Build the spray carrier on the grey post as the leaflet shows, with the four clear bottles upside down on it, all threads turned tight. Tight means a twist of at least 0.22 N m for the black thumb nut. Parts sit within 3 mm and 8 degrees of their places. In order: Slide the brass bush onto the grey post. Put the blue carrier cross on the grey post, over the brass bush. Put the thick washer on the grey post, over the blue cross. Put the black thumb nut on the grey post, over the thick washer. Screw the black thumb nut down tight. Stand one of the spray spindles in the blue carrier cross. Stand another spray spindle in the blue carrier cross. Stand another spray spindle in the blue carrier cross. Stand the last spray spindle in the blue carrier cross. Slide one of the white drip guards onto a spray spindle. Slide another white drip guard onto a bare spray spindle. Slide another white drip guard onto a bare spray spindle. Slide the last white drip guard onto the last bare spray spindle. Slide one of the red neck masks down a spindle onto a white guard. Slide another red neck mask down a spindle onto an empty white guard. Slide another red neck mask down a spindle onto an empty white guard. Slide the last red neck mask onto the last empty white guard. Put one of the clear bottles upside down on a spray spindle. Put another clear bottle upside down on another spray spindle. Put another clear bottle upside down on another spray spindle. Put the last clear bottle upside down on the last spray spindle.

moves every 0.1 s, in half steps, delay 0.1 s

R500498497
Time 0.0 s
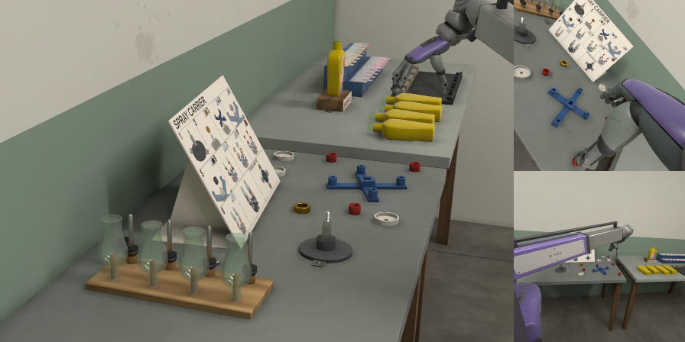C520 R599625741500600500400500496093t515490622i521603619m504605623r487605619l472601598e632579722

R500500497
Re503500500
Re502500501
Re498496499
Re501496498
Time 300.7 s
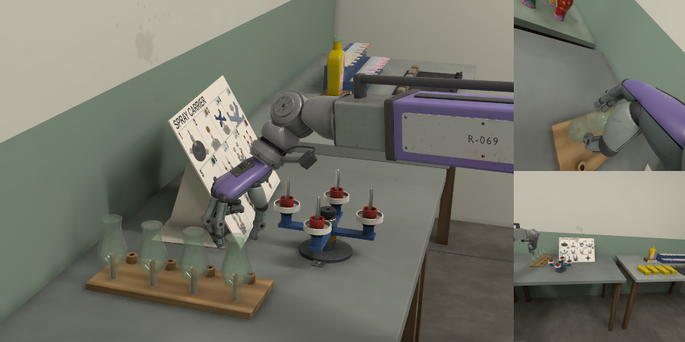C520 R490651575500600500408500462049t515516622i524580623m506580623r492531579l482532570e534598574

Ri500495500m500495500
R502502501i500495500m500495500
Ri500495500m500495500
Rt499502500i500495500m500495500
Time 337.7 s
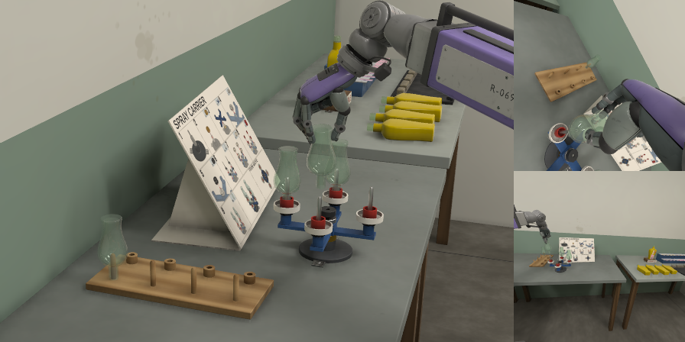C520 R528615611505598518400506496027t515522622i523564623m506565623r492529564l483531556e567568586

hold
R500514497503500500500
R498530493506500499500
R498534493
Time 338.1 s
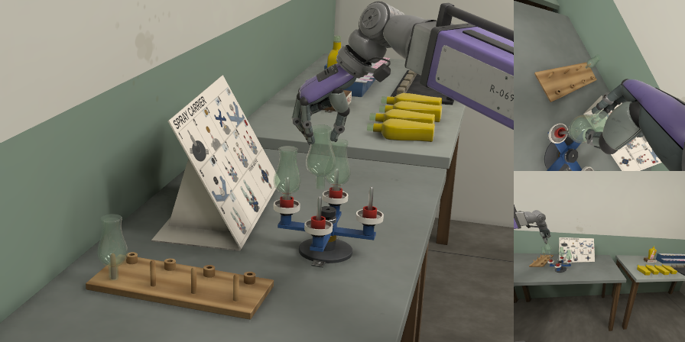C520 R527616611505598519400506496027t515522622i523563623m506565623r492529564l483531556e566568586

R500528497
R502528501
R502534501
R500536497
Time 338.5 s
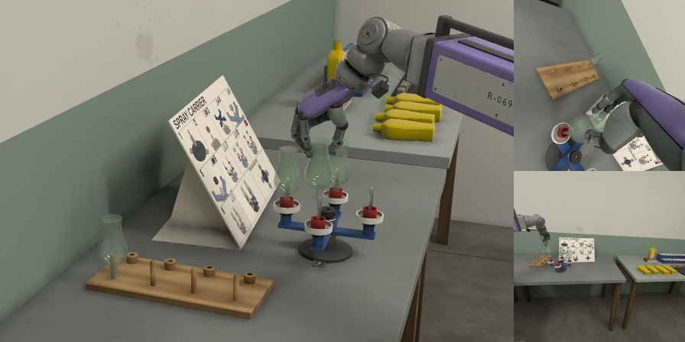C520 R527622610505598520400506496027t515522622i523563623m506565623r492529564l483531556e566574584

R501534496
R501528496
R500520497
R500512497
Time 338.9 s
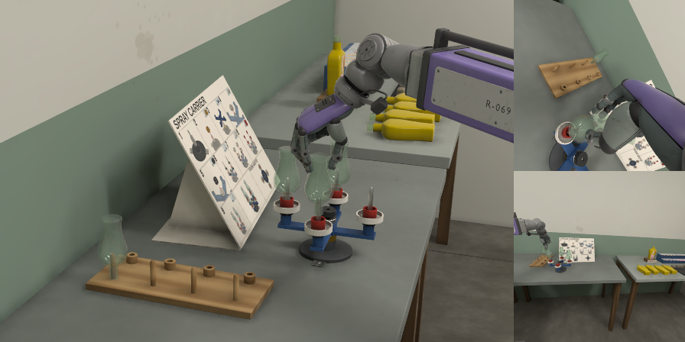C520 R527629610505598520400506496027t515522622i523563623m506565623r492529564l483531556e566579584

R501506498
R502504501499500502500
R502502504496500502500
R502500507492500504500
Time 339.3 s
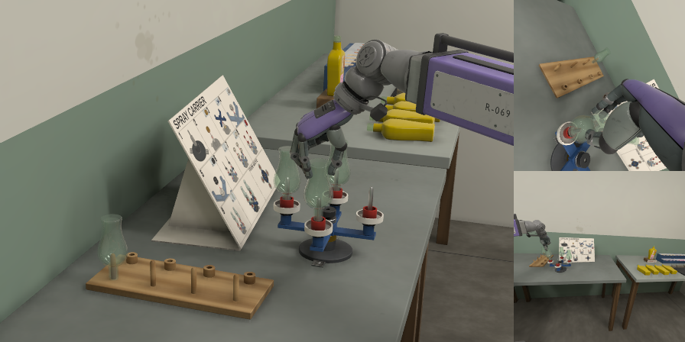C520 R527631610505598520400506496027t515522622i523563623m506565623r492529564l483531556e566581584

R504500508490500503500
R505500511490500503500
R506502512490500503500
R504500508
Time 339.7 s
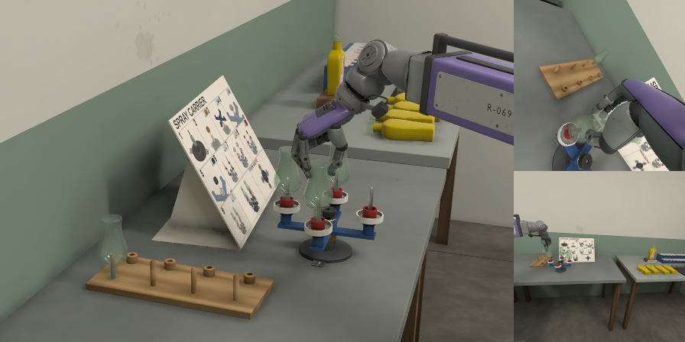C520 R527632611503599514400504496027t515522622i523563623m506565623r492529564l483531556e568582589

R502500504
hold
hold
R503506510492500501500
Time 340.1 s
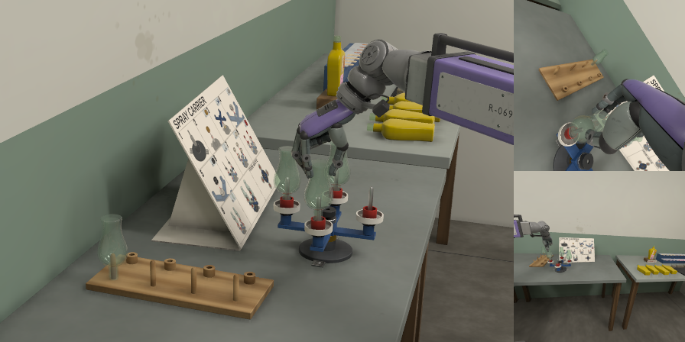C520 R528632612502599512400503496027t515522622i523563623m506565623r492529564l483531556e568582590

R505512516485500504500t500514497i499496499m500489496
R505514516t500505499i500499500m500496499
R502508507495500504500t500499500i500501500m500501500r500500501
R501504498r500500501
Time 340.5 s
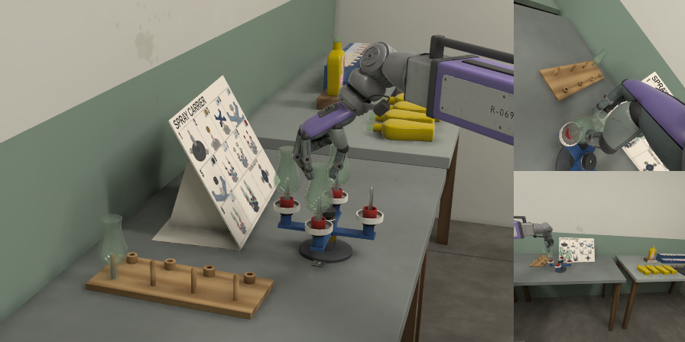C520 R528634614501600505400501496028t515521622i523564623m506565624r492529564l483531556e568584595

Ri500501500m500501500r500500499
Rt500499500i500501500r500500499
Rt500497500i500503500m500503500
Rt500494499i500509500m500509499r500500503l500499504
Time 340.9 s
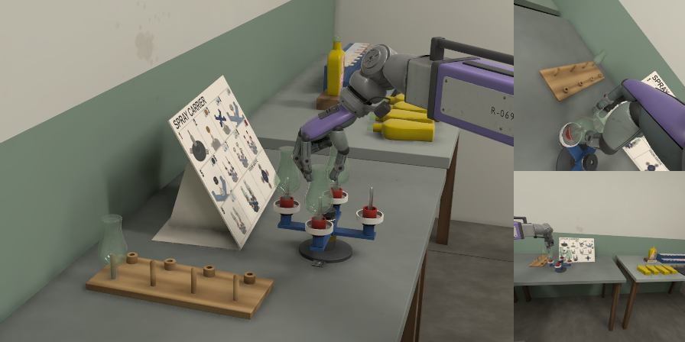C520 R528635614500600505400500496031t515520622i523565623m506567624r492529564l483531556e569585595

R500496500t500492500i500513500m500513499r499501506l499500505
R500486500t500494500i500512500l500500506
R500470500t500498500l499502507
R498450499t500501500r500501503l500501508
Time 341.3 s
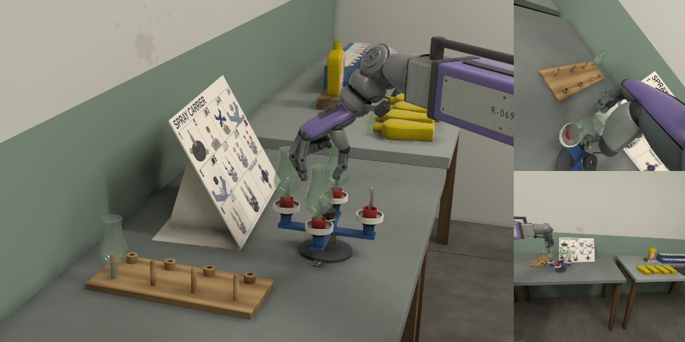C520 R528634614500600505400500496050t515513622i524577623m506579623r492530569l482531561e569584595

R482444497t500503500r500501503l500501505
R448458489498502499500t500502500r500501503
R415482485498504499500r499501503l500501502
R391504480497506500500r499501503l500501502
